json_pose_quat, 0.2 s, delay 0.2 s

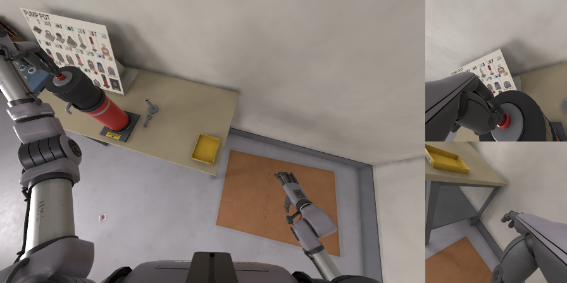R 233 -337 71, 0 0 -100, 99 15 0, 96, tips 15 -37 108, 29 132 104, 5 133 105, -19 133 102, -45 124 83. L 635 604 418, 0 0 -100, -97 -25 0, 0, tips 14 -43 123, 21 -49 125, 5 -45 123, -12 -41 57, -28 -39 52. Base. Camera 216 3 824, 35 1 -94, 2 -100 0
{"right": {"position": [0.233, -0.337, 0.071], "rotation": [0.001, -0.652, -0.758, -0.002], "gripper": 0.096, "thumb": [0.015, -0.037, 0.108], "index": [0.029, 0.132, 0.104], "middle": [0.005, 0.133, 0.105], "ring": [-0.019, 0.133, 0.102], "little": [-0.045, 0.124, 0.083]}, "left": {"position": [0.635, 0.604, 0.418], "rotation": [0.001, 0.790, -0.613, 0.002], "gripper": 0.000, "thumb": [0.014, -0.043, 0.123], "index": [0.021, -0.049, 0.125], "middle": [0.005, -0.045, 0.123], "ring": [-0.012, -0.041, 0.057], "little": [-0.028, -0.039, 0.052]}, "base": [0.000, 0.000, 0.000]}

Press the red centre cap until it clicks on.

{"right": {"position": [0.230, -0.340, 0.072], "rotation": [0.001, -0.652, -0.758, -0.001], "thumb": [0.015, -0.038, 0.107], "middle": [0.005, 0.134, 0.105], "ring": [-0.019, 0.134, 0.102], "little": [-0.045, 0.126, 0.082]}, "left": {"position": [0.633, 0.603, 0.428], "rotation": [0.000, 0.791, -0.612, 0.001], "thumb": [0.019, -0.067, 0.110], "index": [0.020, -0.038, 0.119], "middle": [0.005, -0.039, 0.118], "ring": [-0.012, -0.042, 0.056], "little": [-0.027, -0.040, 0.051]}}
